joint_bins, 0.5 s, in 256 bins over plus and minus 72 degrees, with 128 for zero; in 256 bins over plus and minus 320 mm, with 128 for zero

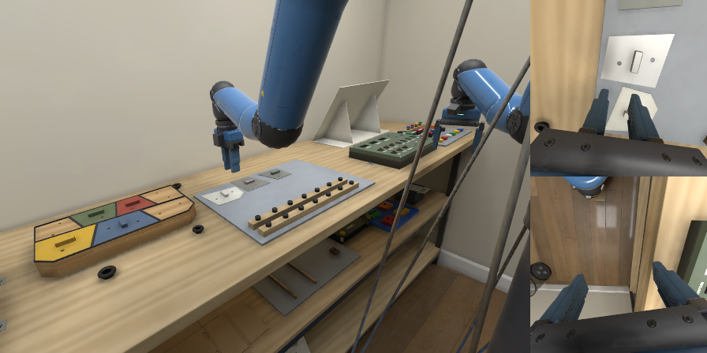R joints 20 9 103 0 -112 28, 456 -353 88, 0 0 -100, 74 67 0, 94. L joints 17 23 81 0 -104 103, 550 358 77, 0 1 -100, -87 -49 0, 30. Torso joints 778. Base. Camera -266 372 364, 92 -13 -38, -17 -98 -6

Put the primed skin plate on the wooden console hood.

128 128 128 128 128 128 255 102 138 110 128 136 154 82 128 128 128 128
